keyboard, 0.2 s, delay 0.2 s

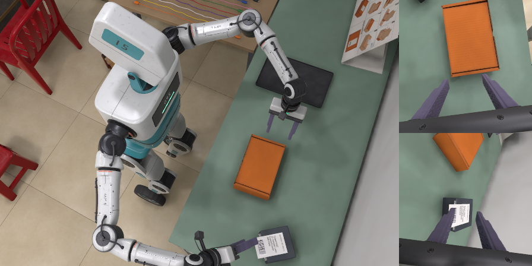R 117 1399 145, 73 60 34, 63 -78 2, 50. L 265 1422 578, -9 97 -24, -93 1 37, 80. Base. Camera 2422, -4 93 38, 100 4 0

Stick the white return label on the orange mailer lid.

R> a1 f16 s2 q1 l2
